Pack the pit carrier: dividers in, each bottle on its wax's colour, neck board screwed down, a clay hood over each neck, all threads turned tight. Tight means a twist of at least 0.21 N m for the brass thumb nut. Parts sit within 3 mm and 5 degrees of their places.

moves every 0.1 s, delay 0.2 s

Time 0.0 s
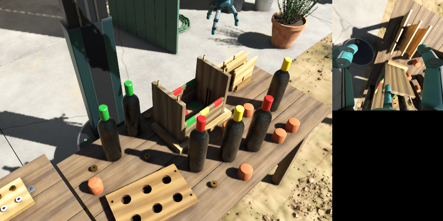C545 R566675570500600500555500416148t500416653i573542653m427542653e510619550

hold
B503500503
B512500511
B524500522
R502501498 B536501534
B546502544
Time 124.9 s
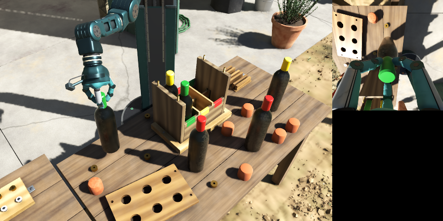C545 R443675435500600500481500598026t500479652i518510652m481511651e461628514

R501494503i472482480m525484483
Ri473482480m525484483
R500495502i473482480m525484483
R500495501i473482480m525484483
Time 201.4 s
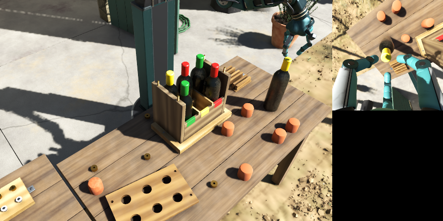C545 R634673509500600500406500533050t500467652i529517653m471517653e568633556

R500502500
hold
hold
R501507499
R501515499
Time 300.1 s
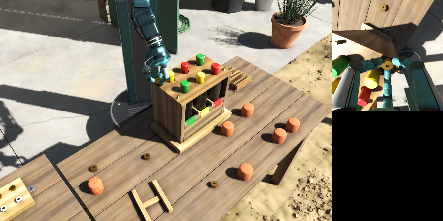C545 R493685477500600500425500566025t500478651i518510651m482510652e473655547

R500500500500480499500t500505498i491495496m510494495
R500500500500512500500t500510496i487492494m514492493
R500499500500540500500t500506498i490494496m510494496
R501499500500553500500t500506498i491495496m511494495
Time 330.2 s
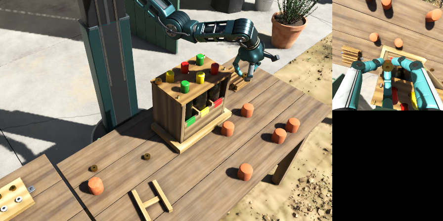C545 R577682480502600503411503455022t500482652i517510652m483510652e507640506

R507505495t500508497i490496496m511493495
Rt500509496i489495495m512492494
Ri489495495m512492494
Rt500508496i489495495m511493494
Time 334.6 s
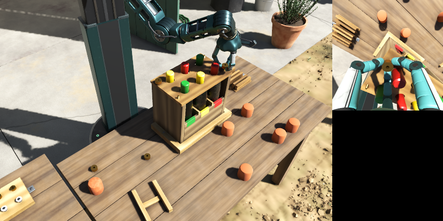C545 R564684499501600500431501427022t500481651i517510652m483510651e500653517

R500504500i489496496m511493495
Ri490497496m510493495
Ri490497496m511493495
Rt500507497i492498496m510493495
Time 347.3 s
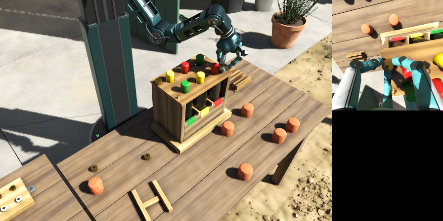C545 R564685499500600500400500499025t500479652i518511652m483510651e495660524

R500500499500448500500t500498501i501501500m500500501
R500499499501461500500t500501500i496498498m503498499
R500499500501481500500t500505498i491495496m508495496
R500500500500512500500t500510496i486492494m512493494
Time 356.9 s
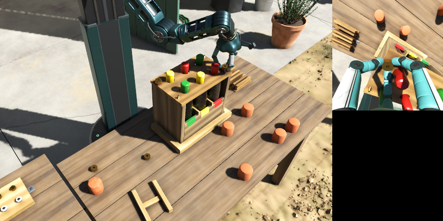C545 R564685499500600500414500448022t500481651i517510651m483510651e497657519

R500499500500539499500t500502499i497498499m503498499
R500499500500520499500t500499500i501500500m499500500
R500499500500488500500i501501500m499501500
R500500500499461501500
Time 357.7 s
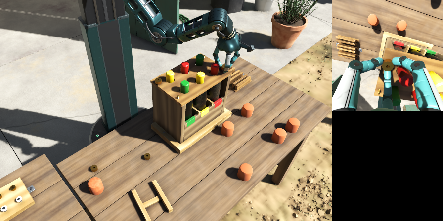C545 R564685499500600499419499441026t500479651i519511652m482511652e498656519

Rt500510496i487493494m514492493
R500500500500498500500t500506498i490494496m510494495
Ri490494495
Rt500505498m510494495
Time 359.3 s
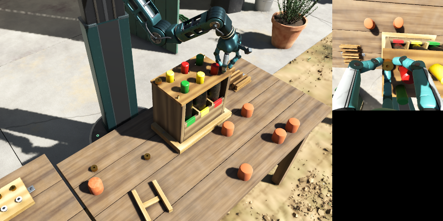C545 R564685499499600499410499457026t500479651i519511651m482510652e497657520

R500500500500481499500t500506498i491495496m510494495
R500499500500512500500t500510496i487493494m514492493
R500499500500539500500
R500499500500552500500t500505498i491495496m510494495
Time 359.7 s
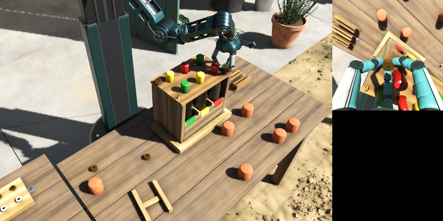C545 R564686499500600500425500434022t500481651i517510651m483510651e498655518

R500499500500552500500t500503499i494496497m507496497
R500499500500539499500t500501500i498499499m502499499
R500499500500520499500t500499500i501500500m499500500
R500499500500488500500
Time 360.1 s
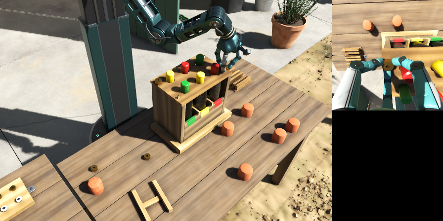C545 R564686499500600500400500497023t500481651i518510651m483510652e495660524

R500500500500461501500
R500500499500448500500
R500500500500448500500t500497501i502501501m500500501
R500500500500461500500t500501500i497498499m504498499
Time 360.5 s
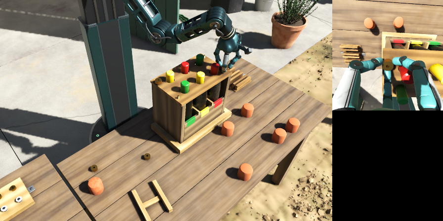C545 R564685499500600500410500457025t500479651i519511651m482510652e497657520

R500500500500480500500t500506498i492495497m509495496
R499500500500512500500t500510496i488493494m513492493
R500500499500539500500
R500499500500552500500t500503499i493496497m508496496
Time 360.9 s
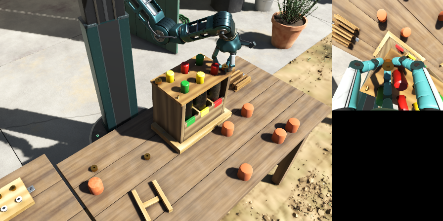C545 R564686499500600500425500434022t500481651i518510651m483510652e499655518

R500499500500552499500t500502499i495497498m505497497
R500499500500539499500t500501499i498499499m502499499
R500499500500520499500t500500499i501500500m499500500
R499499500500488500500t500499500
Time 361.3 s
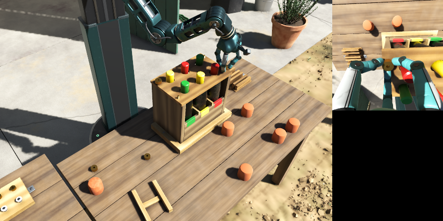C545 R564686499500600500400500497023t500481651i518510651m483510651e495660524

R499500500500461501500
R500500499500448500500
R500500500500448500500t500496502i502501501m500500501
R500500500500461500500t500501500i497498499m504498499
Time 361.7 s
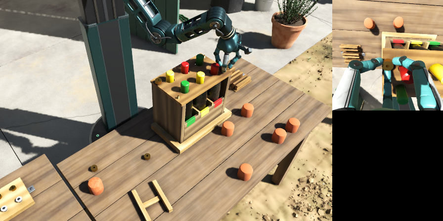C545 R564685499500600500410500457025t500479651i519511651m482510652e497657520

R500500500500480500500t500505498i492495497m509495496
R500500500500512500500t500510496i487493494m513492493
R500499500500539500500
R500499500500552500500t500503499i493496497m508496496
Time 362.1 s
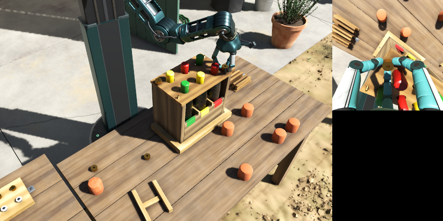C545 R564686499500600499425499434022t500481651i517510651m483510652e499655518

R500499500500552499500i495497498m506497498
R500499500500539499500t500501499i498499499m502499499
R500499500500520499500t500500499i501500500m499500500
R500499500500488500500t500499500
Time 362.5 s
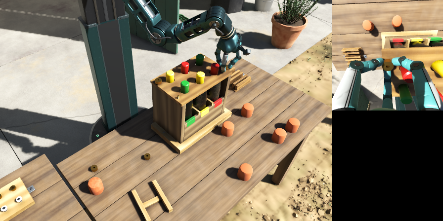C545 R564686499500600500400500497023t500480651i518510651m483510652e495660524

R499500500500461500500
R500500499500448500500
R500500500500448500500t500496502i502501501m499501501
R500500500500461500500t500501500i497498499m504498499
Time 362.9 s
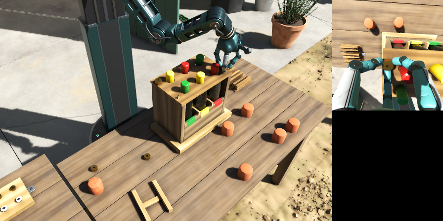C545 R564685499500600500410500457025t500479651i519511652m482510652e496658520

R500500500500480500500t500505498i491495496m509495496
R500500500500512500500t500510496i487492494m514492493
R500499500500539500500
R500499500500552500500t500503499i493496497m508495496
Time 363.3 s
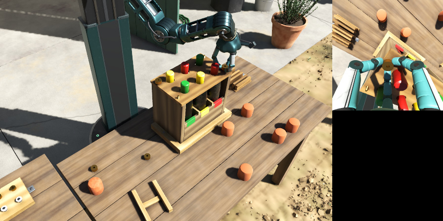C545 R564686499500600500425500434022t500480651i517510651m483510652e498655518

R500499500500552500500i495497498m506497497
R500499500500539499500t500501500i498499499m502499499
R500499500500520499500t500500499i501500500m499500500
R500499500500488500500t500499500
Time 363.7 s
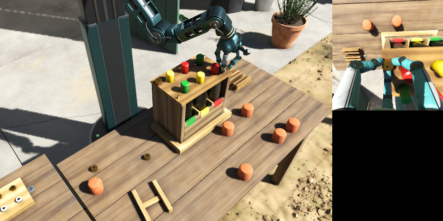C545 R564686499500600500400500497023t500480651i517510651m483510652e495660524

R500500500500461500500
R500500499500448500500
R500500500500448500500t500499502i501501501m499500501
R500500500500461500500t500499501i498499500m502499500
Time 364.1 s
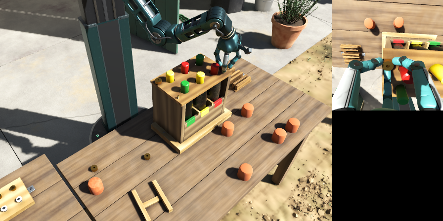C545 R564685499500600500410500457025t500479651i519511652m482510652e497657520

R500500500500480500500t500504499i493496497m507496497
R500500500500512500500t500509496i487492494m514492493
R500500500500539500500t500509496m514492493
R499499500500552500500t500504498i493496497m509495496
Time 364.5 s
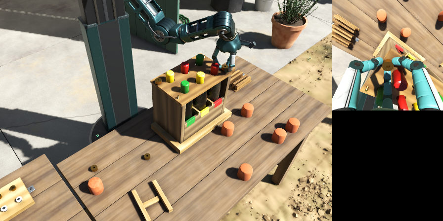C545 R564686499500600499425500434023t500480651i517510651m483510652e499655518

R500499500500552499500t500503499i495497498m506497497
R500499500500539499500t500501499i498499499m502499499
R500499500500520499500t500499500i501500500m499500500
R500499500500488500500m499501500
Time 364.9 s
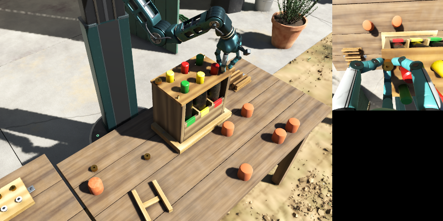C545 R564686499500600500400500497023t500480651i517510652m483510652e495660524

R500500500500461501500t500499500i501501500m499501500
R500500500500448500500
R500500500500448500500t500500501m501500500
R500500500500463500500i497498499m503498499
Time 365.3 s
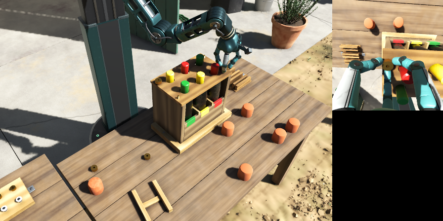C545 R564686499500600500410500457026t500479651i519511652m482511652e497657520

R500499500500480500500t500505498i492495496m509495496
Rt500508497i488493495m512493495
R500500500501498500500t500503498i494496497m507496497
Rt500503499i493496497m507496497
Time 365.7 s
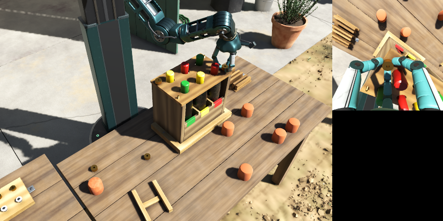C545 R564686499500600499431500428022t500480651i517510651m484509652e499654517

R500499500500500500500i492496497
hold
hold
Ri493496497
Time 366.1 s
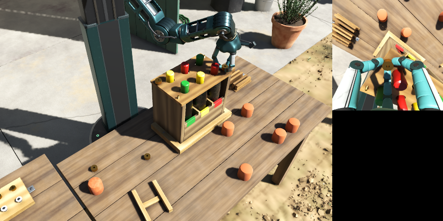C545 R564685499500600500431500427022t500480651i517510652m484509652e499654517

hold
R500500500500511500500t500502499m506497497
R500500500500530500500i494496497
R500500500500545500500
R500500500500552500500
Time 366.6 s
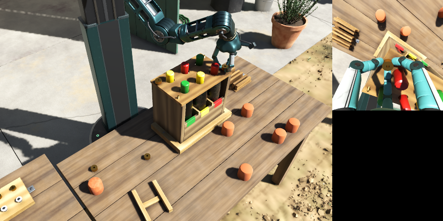C545 R564686499500600500418500442023t500480651i517510652m483510652e498656519

R500500500500546499500t500501500i497498499m503498499
R500500500500531499500t500501500i500500501m500500501
R500500500500504500500t500499500i501501500m499500500
R500501500500473501500t500498500i501501500m499501500
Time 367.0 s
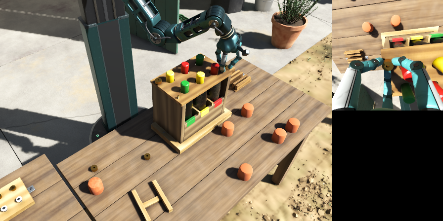C545 R564685499501600500400501501024t500479652i518510652m483510652e495661524

R500501500499452501500
R500500499500446500500t500499500
R500499500501454499500m501499500
R500499500501469499500t500503499i495497498m505497498
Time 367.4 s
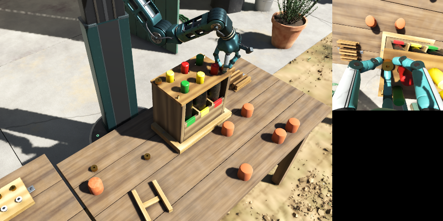C545 R564686499499600499415499448027t500478652i519511652m482510652e497657520

R500500500500496500500t500507497i490494495m510494495
R500500500500527500500t500510497i487492494m514492493
R500500500500547500500t500506498i490494496m511494495
R500499500500554500500t500504499i493496497m508495496
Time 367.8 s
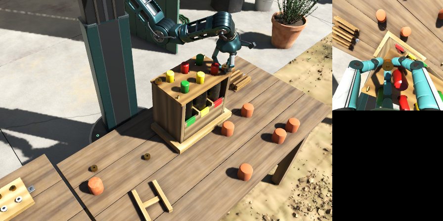C545 R564686499500600500420500441022t500480651i517510651m484509652e498656519

R500499500500547500500t500502499i496498498m504498498
R500500500500531499500t500500499i500500499m500500499
R500500500500504500500t500499500i501500500m499500500
R499500500500473500500t500499500m499501500
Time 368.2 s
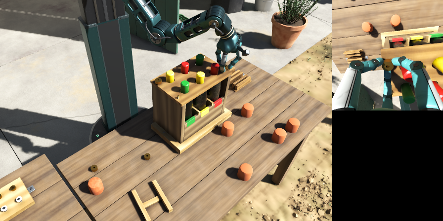C545 R564686499500600500400500501023t500480651i518510651m483510652e495661524

R499500500500453500500
R500500499500446500500
R501499500500453500500i498499499m502499499
R501499501500469500500t500505499i493496497m508496497
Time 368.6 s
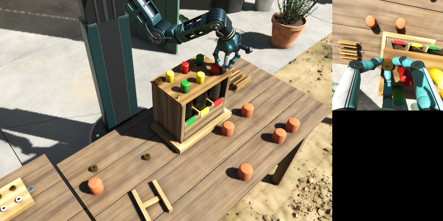C545 R564686499500600500414500448026t500478651i519511652m482510652e497657519

R500500500500496500500t500509497i488493494m513493494
R500500500500527500500t500507497i490494495m511494495
R500500500500547500500t500504498i493496497m508495496
R500500500500554500500
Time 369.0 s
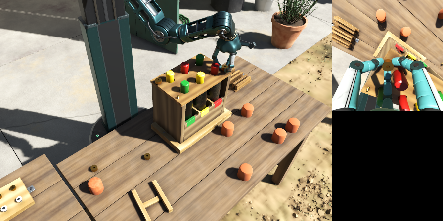C545 R564686499500600500420499441022t500481651i517510651m484509651e498656519

R500499500500546499500t500502499i496498498m504498498
R500499500500531499500t500501500i499500500m501500500
R500500500500505500500t500499500i501500500m499500500
R499500500500473500500t500499500i501501500m499501500
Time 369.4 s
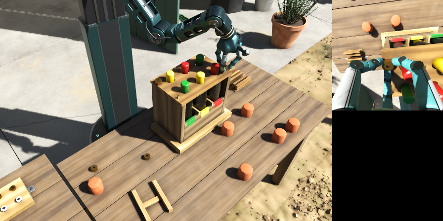C545 R564686499500600500400500500023t500480651i518510651m483510652e495661524

R499500500500452500500
R500500499500446500500
R501500500500454500500t500498501i501501501
R501500500500469500500t500502499i496497498m505497498
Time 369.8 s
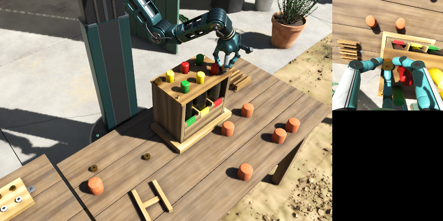C545 R564686499500600500415500448026t500478651i519511652m482510652e497657519

R500499500500496500500t500506498i490494496m510494496
R499499500500527500500t500509496i487493494m513493494
R499499500500548500500t500506498i491495496m510494495
R499499500500554499500t500504499i494496498m507496497
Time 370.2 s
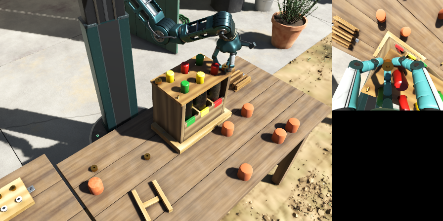C545 R564686499500600500420499440022t500480651i517510651m483510651e498656519

R500499500500546499500t500502500i497498499m504498499
R500499500500531499500t500500499i499500500m500500501
R500500500500505500500t500499500i501500500m499500500
R499500500500473500500
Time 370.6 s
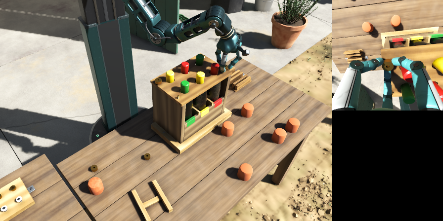C545 R564686499500600500400500500024t500480651i517510652m483510652e495661524

R499500500500452501500m500500499
R500500500500446500500
R501500500500454499500t500499501i499499500m502499500
R501500500500469499500t500504499i493496498m507496498
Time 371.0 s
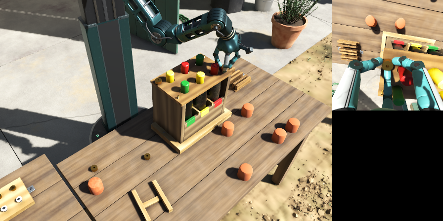C545 R564686499500600500415499448025t500478651i519511652m482510652e497657519

R500499500500496500500t500508497i488493495m512493495
R500499500500527500500t500509496i488493494m513493493
R500500500500548500500t500505498i491495496m510494495
R500499500500554500500t500503499i494496497m507496497
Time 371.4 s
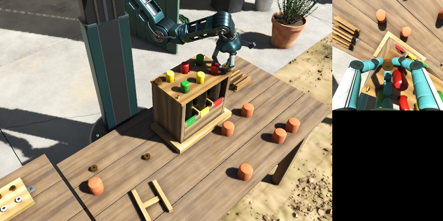C545 R564686499500600500420500441022t500480651i517510652m484509652e498656519

R500499500500546500500t500501500i497498499m503498499
R500499500500531499500t500501500i499500500m500500501
R500499500500504499500t500499500i501500500m499500500
R499500500500473500500t500499499i501501499m499501499
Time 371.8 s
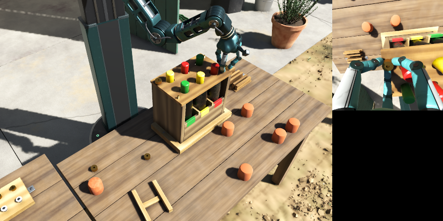C545 R564686499500600500400500501024t500479652i518510652m483510652e495661524

R499500500500453501500t500499499
R500500500500446500500
R501500500500454500500t500498501
R501500500500469500500t500502500i495497498m505497498
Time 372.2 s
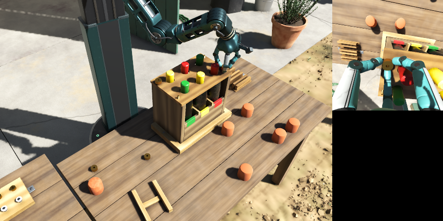C545 R564686499500600500415500448026t500478651i519511651m482510652e497657519

R500500500500496500500t500507498i490494496m510494496
R499500500500527500500t500509497i488493495m513492494
R499499500500547500500t500506497i491495496m510494495
R500499500500554500500t500504498i493496497m508495496
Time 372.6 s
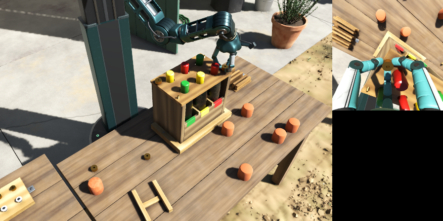C545 R564686499500600499420499441022t500480651i517510651m484509651e498656519

R500499500500547499500t500502499i496498498m504498498
R500499500500532499500t500500501i499500500m500500501
R500499500500504499500t500499500i501500500m499500500
R500500500500473500500
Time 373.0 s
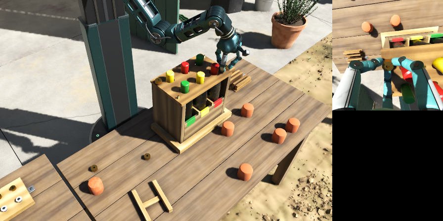C545 R564686499500600500400500501023t500479651i517510651m483510652e495660524

R499500500499453500500
R500500500500446500500
R501500500500455500500t500497502i501501501m499500501
R501500500500472500500t500502500i496498499m504498499
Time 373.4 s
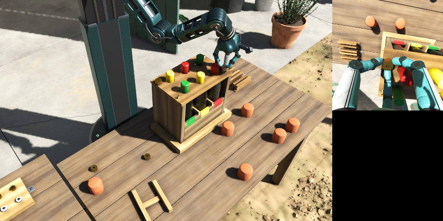C545 R564686499500600499414500448026t500478651i519511651m482510651e497657520

R500500500500487500500t500506498i491495496m509495496
Rt500510496i487493494m513492493
Rt500506498i491495496m510494495
Rt500503499i493496497m507496497
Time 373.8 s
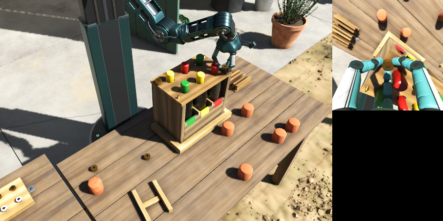C545 R564686499500600500431500427022t500480651i517510651m484510651e499654517

R500499500500500500500
R500499500500511500500t500504498m508496496
R500500500500530500500
R499500500500545500500
R499500500500552500500
